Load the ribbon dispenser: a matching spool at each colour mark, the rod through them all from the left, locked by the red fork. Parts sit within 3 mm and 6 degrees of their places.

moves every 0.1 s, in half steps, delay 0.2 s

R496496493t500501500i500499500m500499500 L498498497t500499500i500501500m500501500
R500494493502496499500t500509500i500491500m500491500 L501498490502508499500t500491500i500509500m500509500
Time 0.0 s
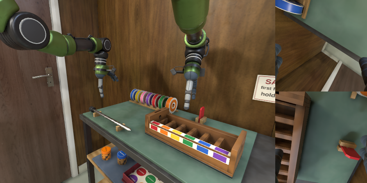C514 R554541385500600500544500590126t500425646i512574647m488574647e525454329 L459540448521588543461548421126t500575645i512426647m488426647e416480360

R506490494502490499500t500512500i500488500m500488500 L505496478502522499500t500488500i500512500m500512500
R513488494504482500500t500511500i500489500m500489500 L510492463505540497500t500489500i500511500m500511500
R522480498506476499500t500510499i500490499m500490499 L516488450508556495500t500489500i500511500m500511500
R527480497506472499500t500511500i500489500m500489500 L518486442511566495500t500489500i500511500m500511500
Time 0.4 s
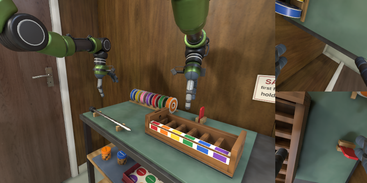C514 R555540386500600500541500591112t500435646i512564647m488564647e525454328 L460540446525587542455549425113t500566646i512436647m488436647e415481358

R527480497506470499500t500511500i500489500m500489500 L519484436511570495500t500489500i500511500m500511500
R527484495506470499500t500512500i500488500m500488500 L517484433512570497500t500489500i500511500m500511500
R527486495505468497500t500511500i500489500m500489500 L517484433515570498500t500489500i500511500m500511500
R526488493505468497500t500511500i500489500m500489500 L515482434517570501500t500489500i500511500m500511500
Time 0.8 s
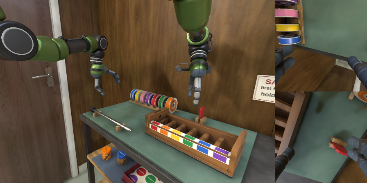C514 R560537386500600504524496597087t500447646i512552647m488552647e525455327 L463537436543584534432554451088t500553646i512448647m488448647e412488350

R525486494507468496500t500511500i500488500m500488500 L514480432518570503500t500489500i500511500m500511500
R524488490507470496500t500512500i500488500m500488500 L514480432518570503500t500489500i500512500m500512500
R523486488506470494500t500512500i500488500m500488500 L514480432521570503500t500488500i500512500m500512500
R523488488503470493500t500512500i500488500m500488500 L513478433522568505500t500488500i500512500m500512500
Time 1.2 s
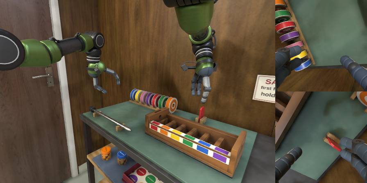C514 R565535386501600508505492600061t500460646i512538647m488538647e525459325 L467534424554581521418557490063t500540646i512461647m488461647e409494340

R523488488505468492500t500509500i500492500m500492500 L511478434523568507500t500497500i500501500m500501500
R523490488505468492500t500508498i500494499m500494499 L511478434523568507500t500491498i500507499m500507499
R522490486505470492500t500504500i500496500m500496500 L512478436524568508500t500495500i500505500m500505500
R522490486504470491500t500507498i500495499m500495499 L511478434525566510500t500491498i500507499m500507499
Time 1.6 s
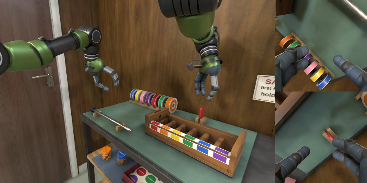C514 R570534385502599511485489598036t500473646i512526647m488526647e524465321 L469531412558581508421553532042t500530646i512470647m488470647e406498332

R520490487503470489500t500514496i500489497m500489497 L512476436526566512500t500484495i500513497m500513497
R519492486503470489500t500503499i500497499m500497499 L511478434526566512500t500496499i500503499m500503499
R517490485503470489500t500506499i500494499m500494499 L510476437527564514500t500504502i500499501m500499501
R515492483503470489500t500493503i500504502m500504502 L510476437527564514500
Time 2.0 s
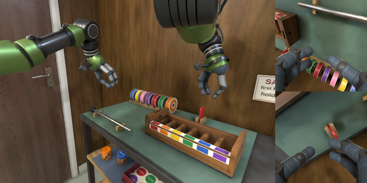C514 R574532383505599514466489594018t500484643i512519645m488519645e522471316 L471527400553585498440540569020t500517643i512480645m488480645e404501324

R517490485501470487500 L509476435528564515500i500497501m500497501
R515490483500472486500 L507476436530564514500
R515490483500472486500 L508478438531562516500
R514488484500472486500 L508478438531562516500
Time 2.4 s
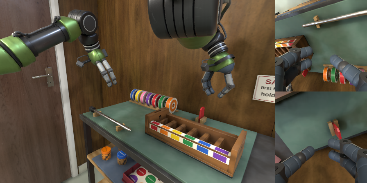C514 R577531380509598516449490585024t500479645i512520646m488520646e520477312 L473523389543590493470521593029t500524646i512477647m488477647e401502318

R513488483498472485500 L508476438531562516500
R511490484498476485500 L506478442530556514500
R508492486497480488500 L504482453526546512500
R505494490499486491500 L501488468517530508500
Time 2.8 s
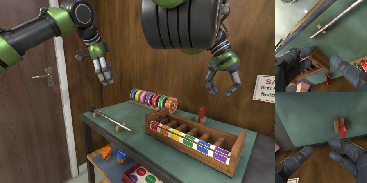C514 R580529378515597518434496575026t500478646i512521647m488521647e517482307 L475519378532595497507501600030t500524646i512477647m488477647e398504311

R501496494500492496500 L499494484509516504500
hold
hold
hold
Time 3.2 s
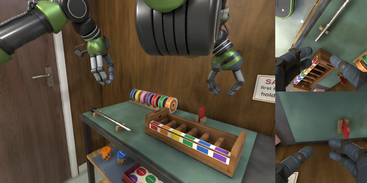C514 R582528376518597518428500570026t500478646i512521647m488521647e516485304 L475517373527596502524491597030t500524646i512477647m488477647e395504308

L499498498
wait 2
R496496498 L498496497
hold
L498498497
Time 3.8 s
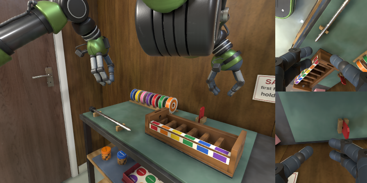C514 R582528376518597518428500570026t500478646i512521647m488521647e516485304 L475517373527596502525491597030t500524646i512477647m488477647e394504308

hold
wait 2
B501503500
B504510500
B508520499
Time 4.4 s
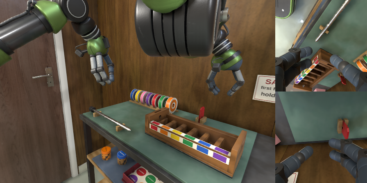C514 R581528376518597518428500570026t500478646i512521647m488521647e515485304 L475517373527596502524491597030t500524646i512477647m488477647e394504308

B512530498
B515539498
B518547499
B520554499
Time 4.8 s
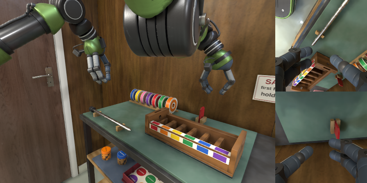C514 R575528383518597519429500570026t500478646i512521647m488521647e510485310 L469517380527596502525491596030t500524646i512477647m488477647e389504314

B522558498
B523560497
B524561497
B523562498
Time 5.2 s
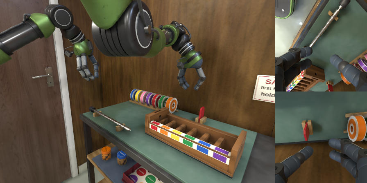C514 R560528399518597518429500570026t500478646i512521647m488521647e494485327 L453517396527596502525491596030t500524646i512477647m488477647e372504332

B522560498
B521556498
B520550498
L501498494500500500500 B517544498
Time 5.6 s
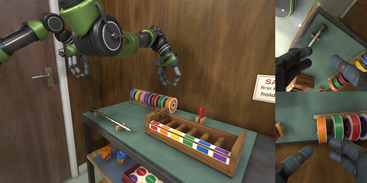C514 R539528421518597518429500571026t500478646i512521647m488521647e475485347 L433517420527596502526491596030t500524646i512477647m488477647e353504353

L504498495 B514536498
B510527499
B507517500
hold
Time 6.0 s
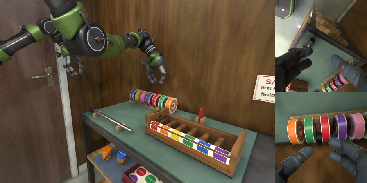C514 R526528435519597518430500571026t500478646i512521647m488521647e461485362 L420517434527596501527491596030t500524646i512477647m488477647e340504369

hold
hold
hold
hold
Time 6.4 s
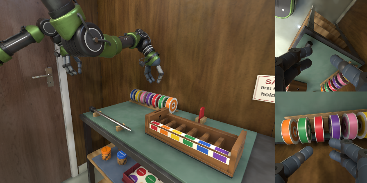C514 R525528437519597518430500571026t500478646i512521647m488521647e458485366 L418517436527596501527491596030t500524646i512477647m488477647e337504373

hold
hold
hold
hold
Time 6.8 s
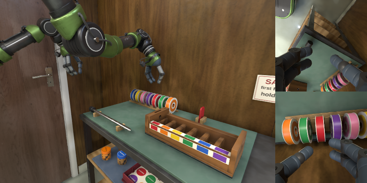C514 R525528437518597518430500571026t500478646i512521647m488521647e458485366 L419517436527596501527491596030t500524646i512477647m488477647e337504373

hold
R499502498 L499502498
R497514499e502514503 L497516499e504516502
R497532499e502532503 L497532499e504534502
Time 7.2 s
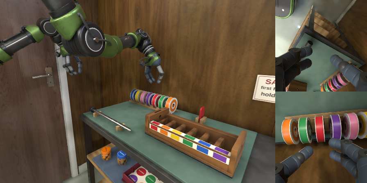C514 R525528437518597518430500571026t500478646i512521647m488521647e458485366 L419517436527596501527491596030t500524646i512477647m488477647e337504373

R497544499e501546502 L497546499e504548502
R499544498e502548503 L499544498e504548502
R499534498e502536503 L499534498e504538502
L499518498
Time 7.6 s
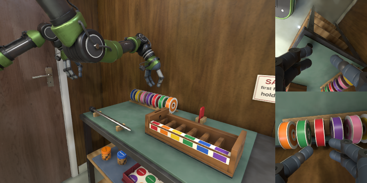C514 R525533437518597518430500571026t500478646i512521647m488521647e458490366 L419522436527596501527491596030t500524646i512477647m488477647e337509373

hold
hold
hold
hold
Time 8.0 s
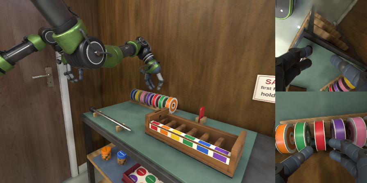C514 R525538437518597518430500571026t500478646i512521647m488521647e458495366 L419526436527596501527491596030t500524646i512477647m488477647e337514373

hold
R503508501
R507518503
R508524505
R508526505
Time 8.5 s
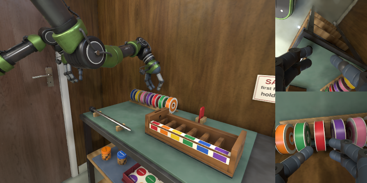C514 R525538437518597518430500571026t500478646i512521647m488521647e458495366 L419527436527596501527491596030t500524646i512477647m488477647e337514373

R508526505
R508526505
R508526505
R505526504
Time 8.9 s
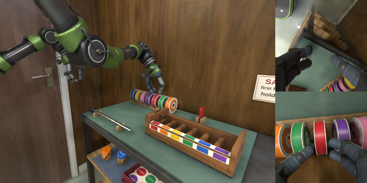C514 R527544439518597518430500571026t500478646i512521647m488521647e459493367 L419527436527596501527491596030t500524646i512477647m488477647e337514373

R504522502
R501518502
R500512500
hold
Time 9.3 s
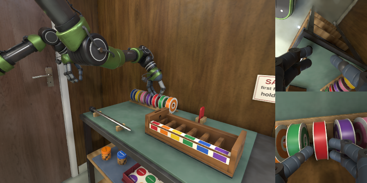C514 R528548439518597518430500571026t500478646i512521647m488521647e460492368 L419527436527596501527491596030t500524646i512477647m488477647e337514373

hold
hold
Rt500505500i500495500m500495500
hold
Rt500505500i500495500m500495500
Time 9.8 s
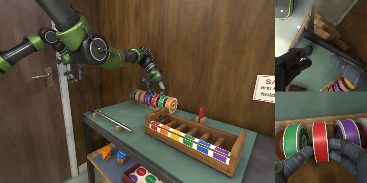C514 R529549440518597518430500571026t500478646i512521647m488521647e460492369 L419527436527596501527491596030t500524646i512477647m488477647e337514373

Rt500501500i500499500m500499500
Rt500505498i500497499m500497499
Rt500508497i500495498m500495498
Rt500510496i500493497m500493497
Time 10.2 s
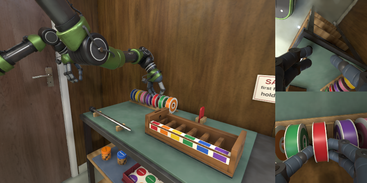C514 R528549440518597518430500571020t500481646i512518647m488518647e460492369 L419527436527596501527491596030t500524646i512477647m488477647e337514373

Rt500509497
R499484498i500493498m500493498
R497460499
R492434491501500497500
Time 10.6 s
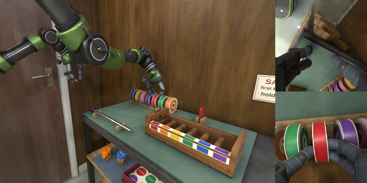C514 R529550440518597518430500571018t500482645i512517646m488518646e460492369 L419527436527596501527491596030t500524646i512477647m488477647e337514373

R480414475504500495500
R465406456507500493500
R456406440509500492500
R455416424507500493500
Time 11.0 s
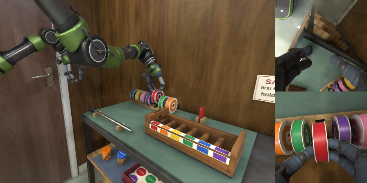C514 R528540438519596519430500571019t500482645i512518647m488518647e459494367 L419527436527596501527491596030t500524646i512477647m488477647e337514373

R463428407504500495500
R481446394500500500500
R498464383494500506500
R512480379489500509500
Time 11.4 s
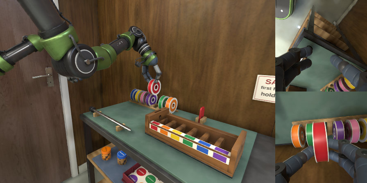C514 R520525426524594524430500571019t500482645i512518647m488518647e452502356 L419527436527596501527491596030t500524646i512477647m488477647e337514373

R517486376486500511500
R518492378487500513500
R519496380487500513500
R518502385489500512500
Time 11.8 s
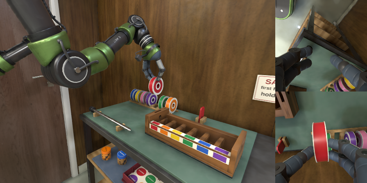C514 R521520405519596519430500571019t500482645i512518647m488518647e451506346 L419527436527596501527491596030t500524646i512477647m488477647e337514373

R517508388489500509500
R513512400492500505500
R510514418493500504500
R506512445
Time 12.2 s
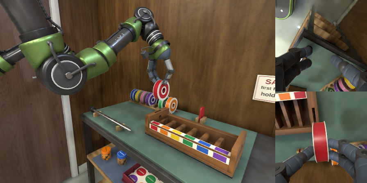C514 R524520387513598513430499571019t500482645i512518647m488518647e451509339 L419527436527596501527491596030t500524646i512477647m488477647e337514373

R503506470
hold
hold
hold
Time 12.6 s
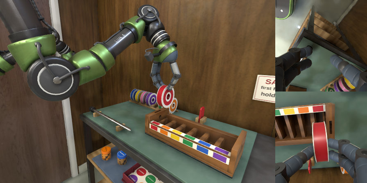C514 R526523373510599510429500571019t500482645i512518647m488518647e449510333 L419527436527596501527491596030t500524646i512477647m488477647e337514373

R497520499501502502500
R498544497
R498564497502502503500
R498570497503502501500
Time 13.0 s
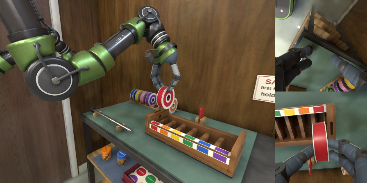C514 R526525372509599510430499571019t500482645i512518647m488518647e449510333 L419527436527596501527491596030t500524646i512477647m488477647e337514373

R497566499
R496556498
R497546499
R497540499
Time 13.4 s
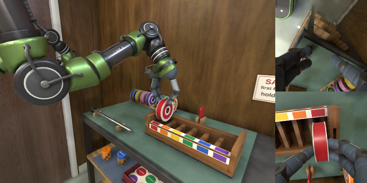C514 R526537372509599511431498572019t500482645i512518647m488518647e445512330 L419527436527596501527491596030t500524646i512477647m488477647e337514373

R497532499
R497524499
hold
R497504499
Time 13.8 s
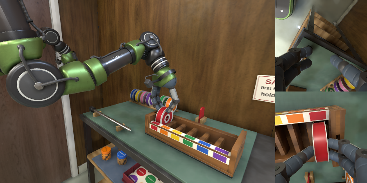C514 R526544372509599511431498572019t500482645i512518647m488518647e443512328 L419527436527596501527491596030t500524646i512477647m488477647e337514373

hold
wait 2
R500498496t500504499i500496499m500496499
Rt500501500i500499500m500499500
Rt500498500i500502500m500502500
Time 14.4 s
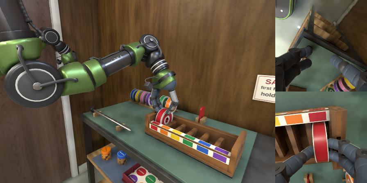C514 R526546372509599511431498572019t500482645i512518647m488518647e443512328 L419527436527596501527491596030t500524646i512477647m488477647e337514373

R499494498t500497500i500503500m500503500
R499474498t500496500i500504500m500504500
R500452504i500504500m500504500
R508440528501500497500t500497500
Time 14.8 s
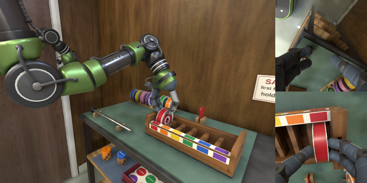C514 R527545372509599511431498572023t500479646i512520647m488520647e443512328 L419527436527596501527491596030t500524646i512477647m488477647e337514373

R517444558502500496500
R527462585503500493500
R532482600505500492500
R533496609506500491500
